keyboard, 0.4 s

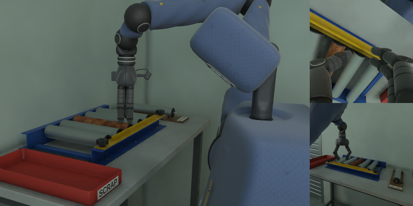R -92 296 1147, 0 100 2, 3 2 -100, 44, tips 0 -34 176, 15 32 178, -15 32 178. Base. Camera 416, 1 21 98, 100 -3 0

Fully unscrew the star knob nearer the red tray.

> a24 f1 s52 e32
